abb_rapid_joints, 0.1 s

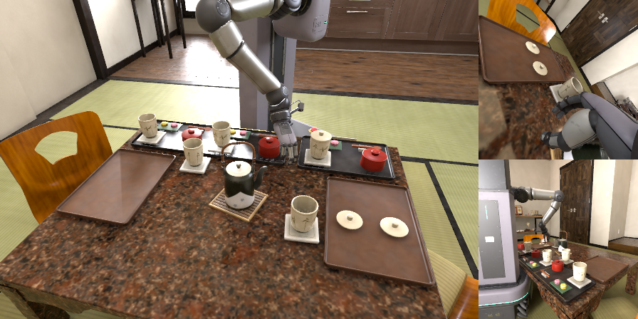R joints 27 95 89 129 -8 53 -56, 270 -342 441, 0 0 -100, 85 -53 0, 34, tips 12 16 105, 20 63 105, 5 63 105, -9 34 56. Torso joints 481. Base. Camera 721 -991 996, -58 56 -58, 71 71 -3
MoveAbsJ [26.8,95.1,88.5,129.1,-8.3,53.1,-56.2], vmax, fine, tool0;
g_MoveTo 33.9;
Set_thumb [12.4,16.3,104.5];
Set_index [19.9,63.0,105.4];
Set_middle [5.5,62.6,105.4];
Set_ring [-8.6,33.6,55.5];
Set_torso [481.4];
Set_base [0.0,0.0,0.0];

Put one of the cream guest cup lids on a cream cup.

MoveAbsJ [33.5,86.3,93.3,118.4,4.9,50.1,-69.2], vmax, fine, tool0;
Set_thumb [12.6,16.4,104.6];
Set_index [20.2,63.4,105.4];
Set_middle [5.5,62.8,105.5];
Set_ring [-8.6,33.6,56.3];
Set_base [0.1,0.0,0.0];
